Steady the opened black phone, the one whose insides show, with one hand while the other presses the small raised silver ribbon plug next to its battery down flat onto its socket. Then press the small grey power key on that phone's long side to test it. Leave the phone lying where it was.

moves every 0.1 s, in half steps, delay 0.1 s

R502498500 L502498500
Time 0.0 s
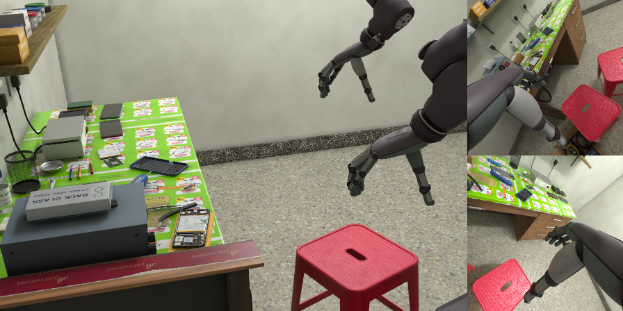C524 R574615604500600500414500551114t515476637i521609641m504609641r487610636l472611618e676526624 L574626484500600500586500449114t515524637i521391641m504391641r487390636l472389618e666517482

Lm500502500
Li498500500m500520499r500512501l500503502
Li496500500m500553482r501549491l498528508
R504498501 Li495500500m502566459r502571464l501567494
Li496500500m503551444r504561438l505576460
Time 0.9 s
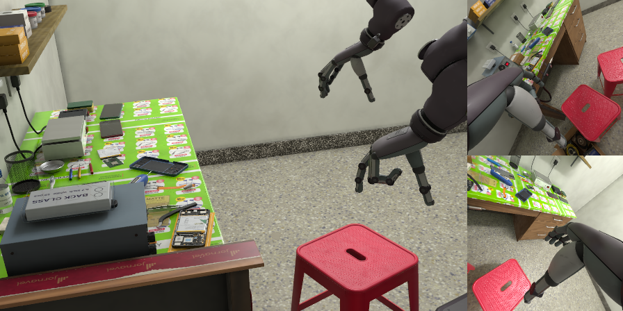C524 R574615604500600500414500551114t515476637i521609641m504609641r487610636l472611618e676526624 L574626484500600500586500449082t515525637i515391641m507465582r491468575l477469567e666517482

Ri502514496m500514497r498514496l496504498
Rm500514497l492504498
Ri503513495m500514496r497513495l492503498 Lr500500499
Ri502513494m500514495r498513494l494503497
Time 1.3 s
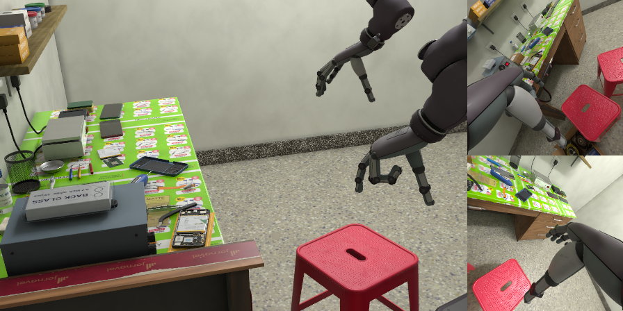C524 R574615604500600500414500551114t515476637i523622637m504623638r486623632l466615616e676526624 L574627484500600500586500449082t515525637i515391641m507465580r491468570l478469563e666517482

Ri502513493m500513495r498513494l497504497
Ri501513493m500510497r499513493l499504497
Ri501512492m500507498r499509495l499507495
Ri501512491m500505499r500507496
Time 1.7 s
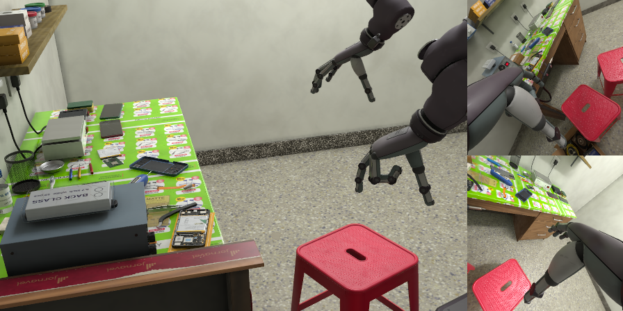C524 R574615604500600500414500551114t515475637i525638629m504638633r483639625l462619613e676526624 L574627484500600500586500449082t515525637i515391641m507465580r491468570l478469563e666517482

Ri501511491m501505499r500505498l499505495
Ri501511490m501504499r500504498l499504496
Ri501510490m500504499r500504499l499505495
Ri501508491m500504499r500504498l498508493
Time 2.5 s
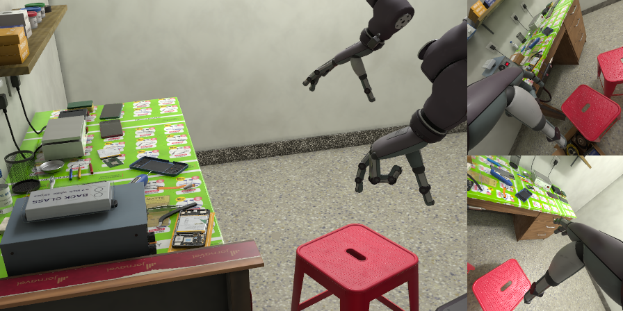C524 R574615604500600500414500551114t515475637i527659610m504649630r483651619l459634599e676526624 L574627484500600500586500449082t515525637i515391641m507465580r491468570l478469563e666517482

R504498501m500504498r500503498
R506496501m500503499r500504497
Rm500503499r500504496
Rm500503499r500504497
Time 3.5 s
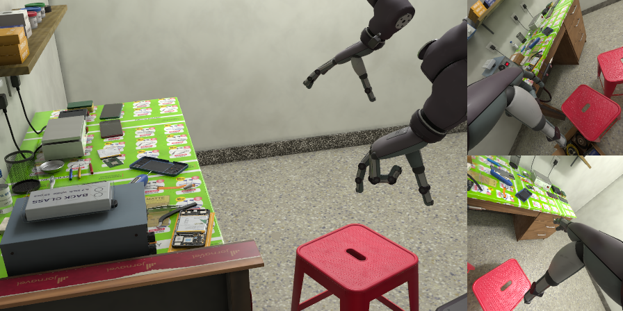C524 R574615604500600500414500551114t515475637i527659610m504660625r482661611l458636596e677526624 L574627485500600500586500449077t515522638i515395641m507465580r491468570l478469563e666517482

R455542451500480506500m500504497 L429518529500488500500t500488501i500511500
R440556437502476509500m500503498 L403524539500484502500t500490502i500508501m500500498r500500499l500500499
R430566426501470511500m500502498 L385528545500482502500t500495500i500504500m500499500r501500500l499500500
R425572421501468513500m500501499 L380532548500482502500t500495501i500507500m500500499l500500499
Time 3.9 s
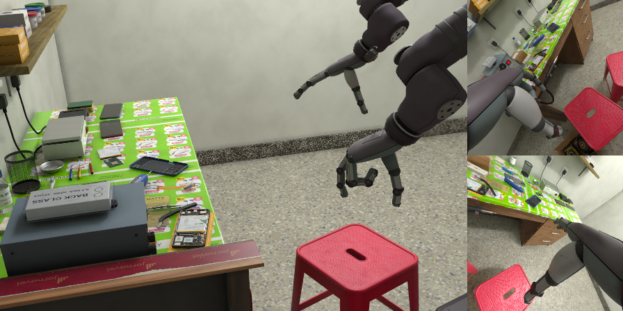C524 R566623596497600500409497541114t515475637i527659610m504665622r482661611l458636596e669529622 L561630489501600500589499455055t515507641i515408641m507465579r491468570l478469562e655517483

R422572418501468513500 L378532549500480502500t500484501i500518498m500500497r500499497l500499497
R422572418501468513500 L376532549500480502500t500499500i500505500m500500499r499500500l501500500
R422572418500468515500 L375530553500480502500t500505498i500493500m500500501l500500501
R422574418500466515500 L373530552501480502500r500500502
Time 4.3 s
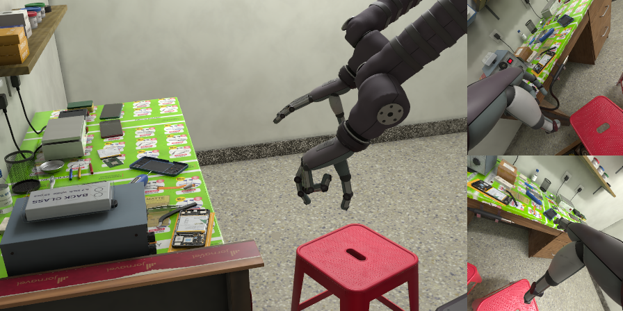C524 R552635582491600500403491523114t515475637i527659610m504666621r482661611l458636596e656538617 L540636497501600500594499465042t515499641i515419640m507465578r491468568l478468561e636521486

R422574418500466515500e427574454 L375530553499480504500
R421574420503468513500 L374530548499480504500
R422572418503468513500 L374530548499480504500
R421572420501468513500 L375530546500480502500
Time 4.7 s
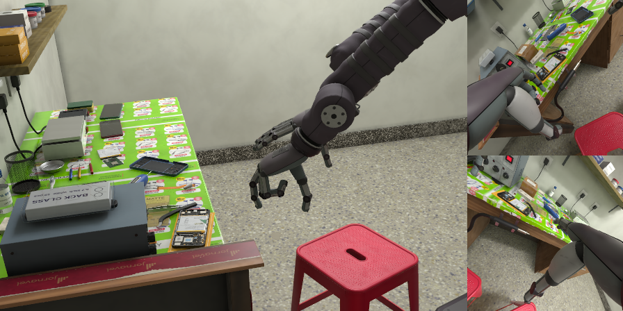C524 R538648568484599499401484504114t515475637i527659610m504666621r482661611l458636596e643551610 L519641505501600500597499476055t515507639i515408641m507465580r491468570l478468562e617527496

R419572419500466515500 L374530548500480502500
R418568423501468513500 L376530549498480501500
R414558433501474513500 L380530548500480502500
R412544449500482508500 L389528546500482502500
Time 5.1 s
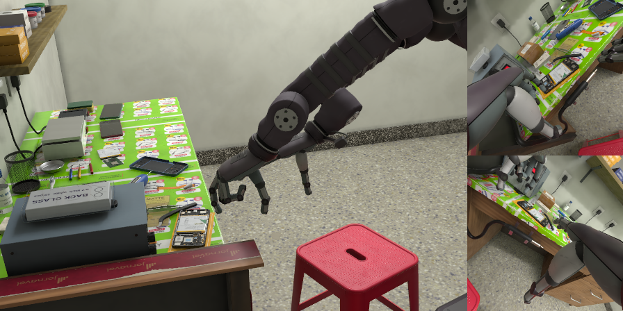C524 R524660554478598496404478485114t515475637i527659610m504666621r482661611l458636596e632569605 L497647513501600500599499488056t515507639i515408641m507465580r491468570l478468562e601539510

R422528468 L411522535500484502500
R440516485 L436514525
R464506495 L465506516499494504500
hold
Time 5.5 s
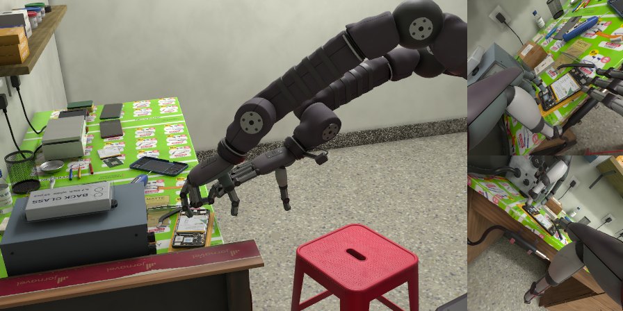C524 R512665548477597495405476479114t515475637i527659610m504666621r482661611l458636596e627592600 L482651519501600500600499496056t515507639i515408641m507465580r491468570l478468562e591552519

L497498503500498502500
hold
R504498501500500502500
hold
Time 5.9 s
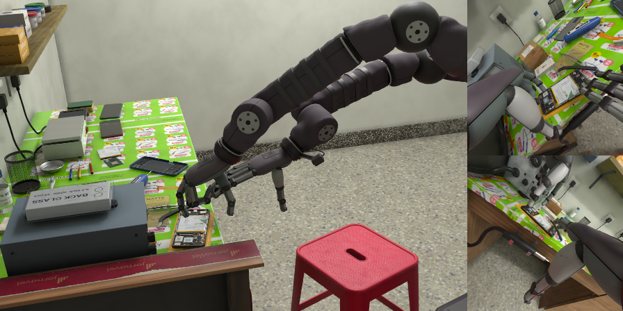C524 R510666548476597495405475479114t515475637i527659610m504666621r482661611l458636596e626595598 L481651520500600500600500497056t515507639i515408641m507465580r491468570l478468562e590554521

hold
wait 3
L504494499
hold
hold
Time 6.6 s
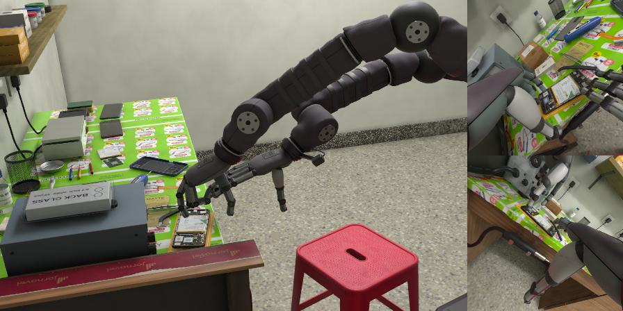C524 R510666548475597494405475479114t515475637i527659610m504666621r482661611l458636596e626595599 L481651520500600500600500497056t515507639i515408641m507465580r491468570l478468562e590554521

L504496501
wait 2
R502500500 Lt500499500i500501500
R494510499 L506502500i500502500
R486524497500500502500 L509508498
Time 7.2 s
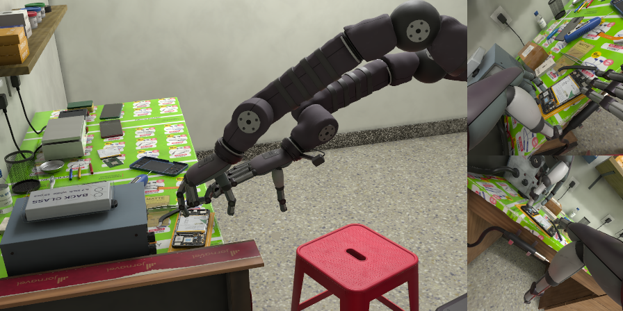C524 R510666548475597494405475479114t515475637i527659610m504666621r482661611l458636596e626595599 L481651519500600500600500497055t515507639i515409641m507465580r491468570l478468562e590554521

R483536496 L514516495
R485542496 L517520492
R492540498500500500500 L519522490
R500532502 L518522492500502500500
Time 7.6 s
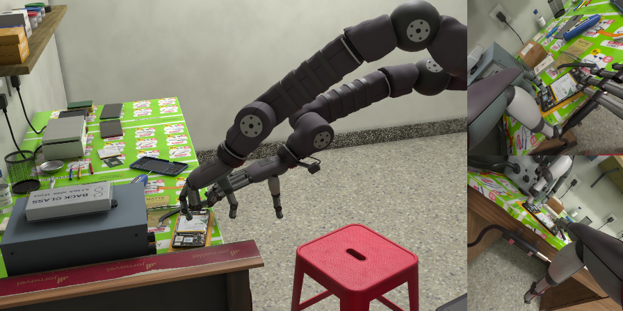C524 R507671547475597494406474479114t515475637i527659610m504666621r482661611l458636596e626604594 L483654519500600500600500497054t515506639i515410641m507465580r491468570l478468562e590554521

R505524503500500498500 L516518494
R508516502 L514514495
R508510502
Rm500497504 L506502500
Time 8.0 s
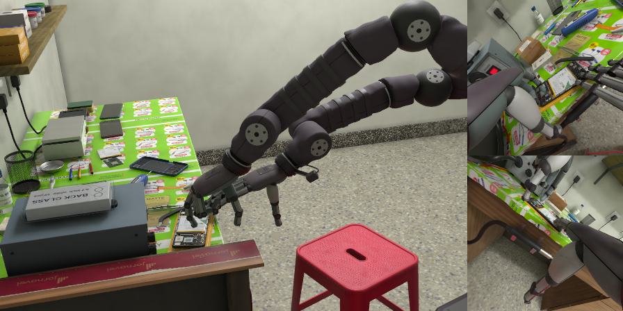C524 R507676547476597494405475479114t515475637i527659610m504668619r482661611l458636596e627609592 L485657517500600500600500496054t515506639i515410641m507465580r491468570l478468562e590554520

Rm500495506
hold
Rm499491509
Rm499489510
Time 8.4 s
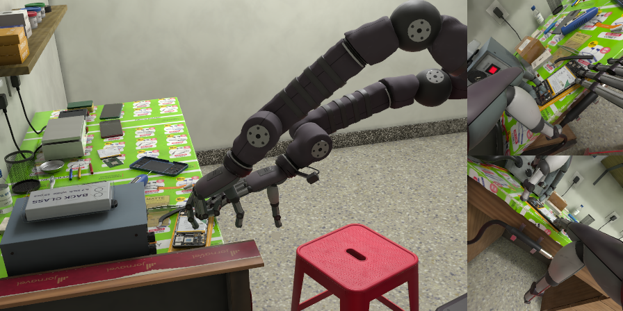C524 R507676547474596494406474479114t515475637i527659610m504668619r482661611l458636596e627609592 L486658517500600500600500496054t515506639i515410641m507465580r491468570l478468562e590554520

Rm499489510 L502502500
L504512501500496500500
Rm500489509 L504520501
Rm500490509 L503520503
R510504501501502494500m500490509 L502516500
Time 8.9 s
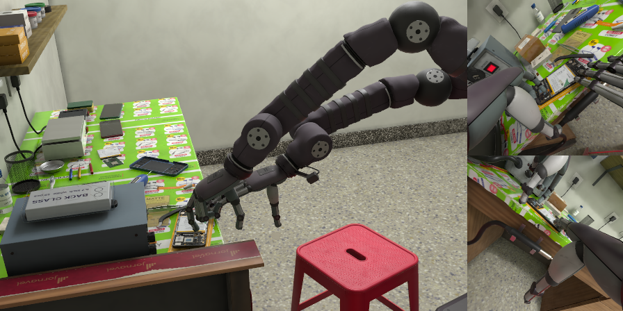C524 R506676547474596494406473479114t515475637i527659610m504666621r482661611l458636596e627609592 L486660517500600500600500498054t515506639i515410641m507465580r491468570l478468562e590555521

L502512500
L502512500
R510506502 L504516501i500499500
L504516499498498500500
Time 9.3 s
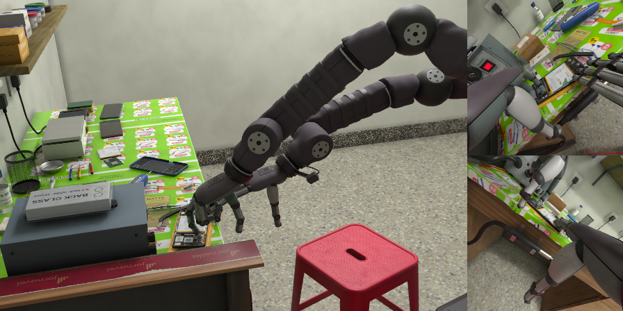C524 R507676547474596494406473480114t515475637i527659610m504665621r482661611l458636596e627609592 L486662517499600500600501498053t515506639i515411640m507465580r491468570l478468562e589556522

hold
Rm499490509 L506514500i500497501
L506514500499500496500
Rm498490509
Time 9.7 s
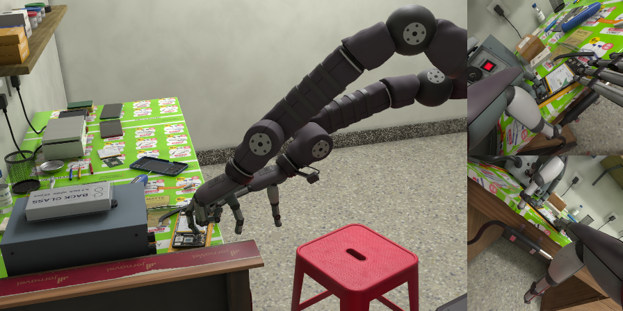C524 R507676547474596494406473480114t515475637i527659610m505666621r482661611l458636596e627609592 L485662518497600500600503499053t515506639i515412640m507465580r491468570l478468562e589557523

Li500495501
Rm498490509 L506510500t500499500i500496502
L506492500i499495502
L498476501
L468472512
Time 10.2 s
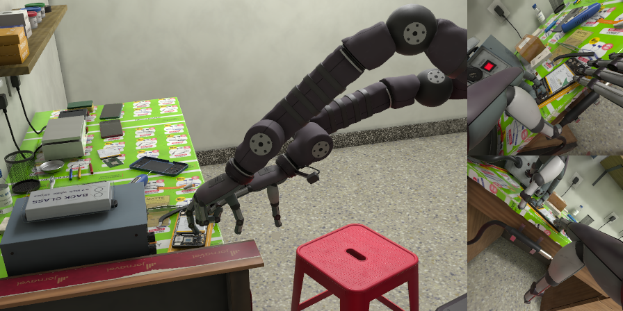C524 R507676547474596494406473479114t515475637i527659610m504666621r482661611l458636596e627609592 L485662518497600500600503498052t515506639i515412641m507465580r491468570l478468562e589556523

Rm499490509 L434474524500502498500i500499500
Rm500490509 L417492532i501502499
L423510528500502498500i501503499
Rm500491508 L447524520500502500500
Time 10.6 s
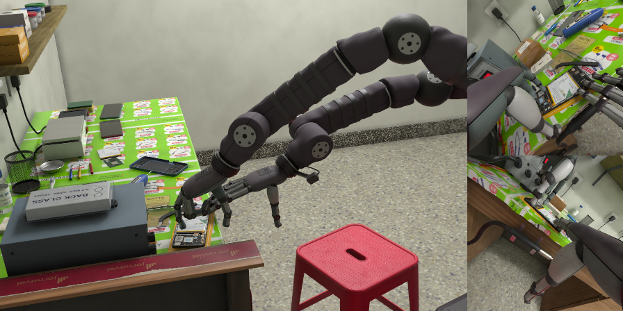C524 R506676547474596494406473480114t515475637i527659610m504666621r482661611l458636596e627609592 L477659521500600500600500498054t515505639i515408641m507465580r491468570l478468562e586562522

Rm500491508 L475530510
L493526504
L500520500
L502512500
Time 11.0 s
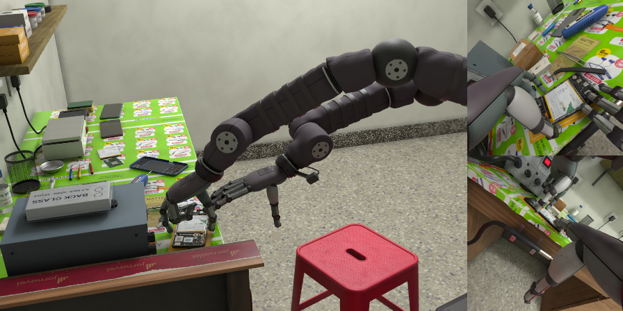C524 R506676547474596494406473480114t515475637i527659610m504666621r482661611l458636596e626608592 L470664523500600500600500497052t515505639i515410641m507465580r491468570l478468562e581573522

hold
Rm499492507
Rm498492507
hold
Rm498491508
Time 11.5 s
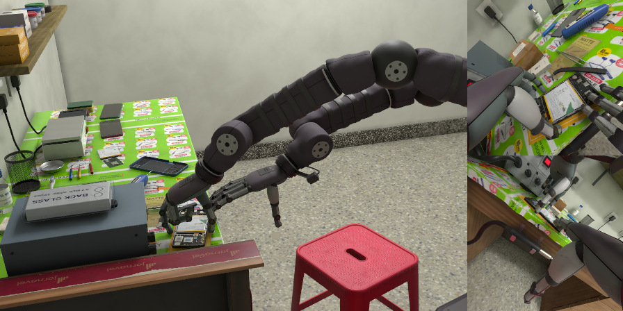C524 R507676547474596494406473480114t515475637i527659610m504666621r482661611l458636596e627609592 L470664523499600500600501497052t515506639i515412640m507465580r491468570l478468562e581573522

Lt500495500i500505500
Rm499490509
Lt500495500
Rm500490509 Lt500495500i500505500
Li500501500
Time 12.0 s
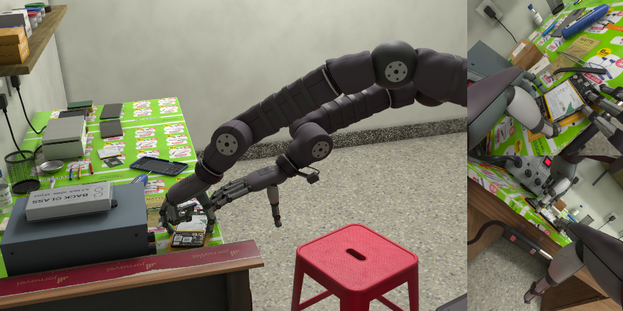C524 R507676547474596494406473480114t515475637i527659610m504666621r482661611l458636596e627609592 L470664523499600500600501497049t515503639i515413640m507465580r491468570l478468562e581573522

Rm501491509 Lt500495500
Lt500497500i500503500
Rm501491508 Lt501490501i501511500m500500498r500500498l500500498
Lt501483500i501519498m500500496r500500496l500500497
Rm500492507 Lt501480500i501521498
Rm499492507 Li501520497m500500496r500500496l500499497
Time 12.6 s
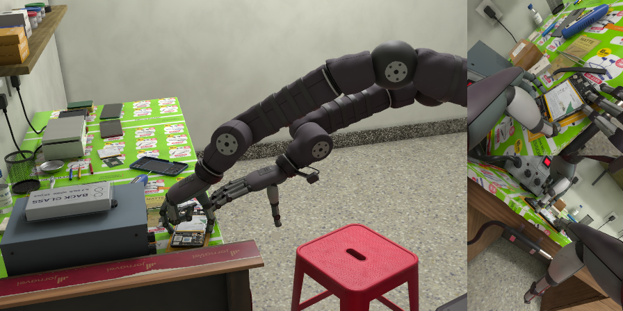C524 R506676547474596494406473480114t515475637i527659610m505666621r482661611l458636596e627609592 L469664523499600500600501497046t515502639i515415640m507465578r491468568l478468561e581573522

Rm498492507 Lt501479500m500500496r500499496l500499497
Li501520497m500500496l500499497
Rm498492507 Lm500500496r500499497l500499497
Rm498492508 Lm500500496r500499497l500499497
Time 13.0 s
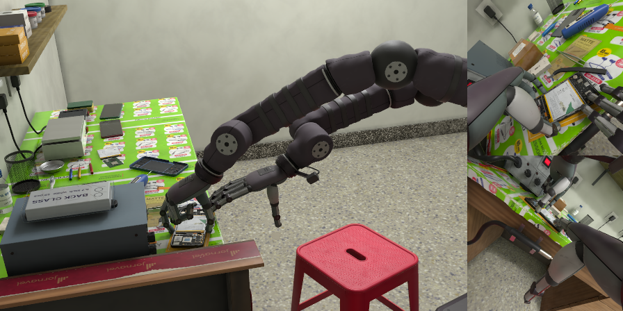C524 R507676547474596494406473480114t515475637i527659610m504666621r482661611l458636596e627609592 L469664523499600500600501497045t515501640i515416640m507465573r491467563l478467557e581573522

Rm499491508
Lt502480500m500500497r500499498l500499498
Rm500490509 L506504500t502487501i501512499m500500501r500500501l500500501
L506500500t501501501i500498501m500500507r500502506l500502505
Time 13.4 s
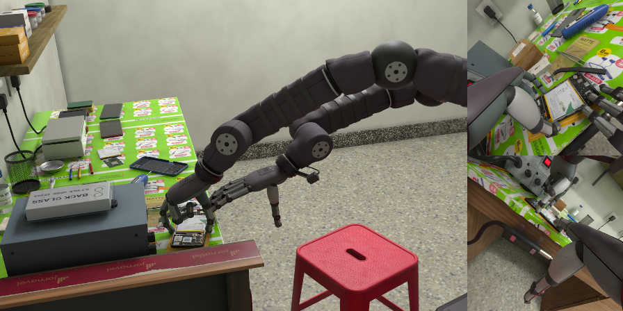C524 R507676547474596494406473480114t515475637i527659610m504666621r482661611l458636596e627609592 L469664523500600500600500497045t515501640i515416640m507465568r491465560l478466554e581573522

Rm501491509 L506494500t501511500i500488500r500501507l500503507
R510504502 L504488499t500513499i500487500m500500508r500501507l500502507
R506494501501500496500m501491508 L504470499t500513499i501487500m500500506r500501505
R504484501 L506450500t499505500i500495500
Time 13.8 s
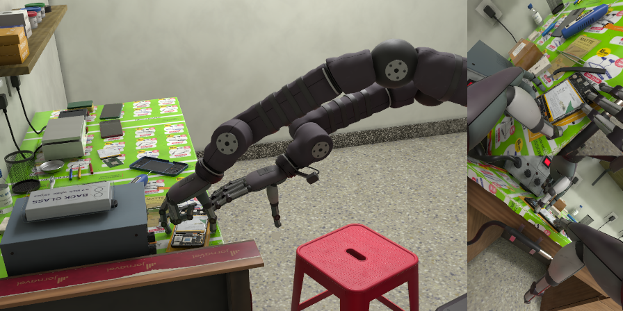C524 R506676547474596494406473480114t515475637i527659610m505666622r482661611l458636596e626609592 L470663523500600500600500497061t515511640i515404640m507465577r491467568l478469561e581573522

R504466499m500494505 L525430500t500501500i500499500
R510450501501500496500m499497502 L549420500t500498500i500502500
R526436503m498502498 L577422499
R545434509m499505495 L591434499
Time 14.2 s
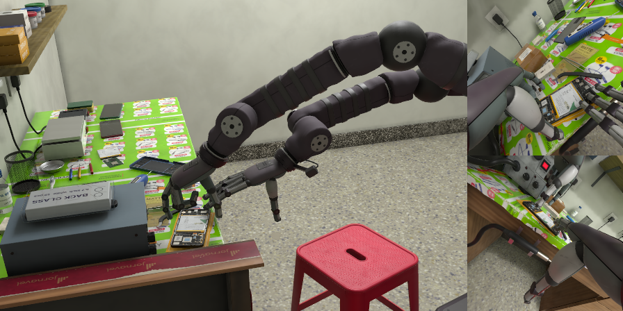C524 R506671547475597495406474480114t515475637i527659610m504660627r482661611l458636596e626606592 L474652523499600500600501497065t515514639i515402641m507465580r491468570l478469562e585564522

R568446515m500505495e513370563 L587452498
R581460521e520368553 L569468497
R579474520e526384536 L542482498
R568482517 L521490499
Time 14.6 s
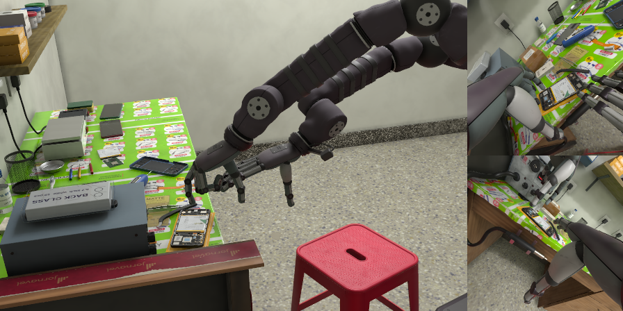C524 R517662549474597495406474479114t515475637i527659610m504665621r482661611l458636596e628585602 L487645522499600500600501497064t515513639i515403641m507465580r491468570l478469562e595547523

R545488511
hold
hold
hold
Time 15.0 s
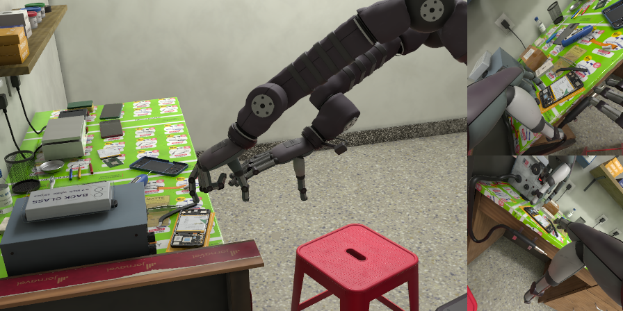C524 R523660551475597495406474480114t515475637i527659610m504665621r482661611l458636596e631573604 L489644522500600500600500497064t515513639i515403641m507465580r491468570l478469562e597545523

R504498501
hold
hold
hold
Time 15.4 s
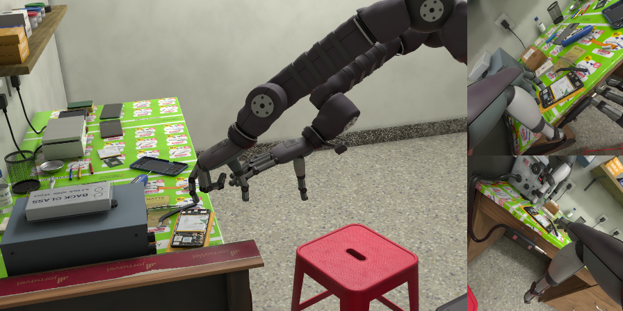C524 R524660551475597495405475480114t515475637i527659610m504665621r482661611l458636596e631573604 L489644522500600500600500497064t515513639i515403641m507465580r491468570l478469562e596545523

hold
hold
hold
hold
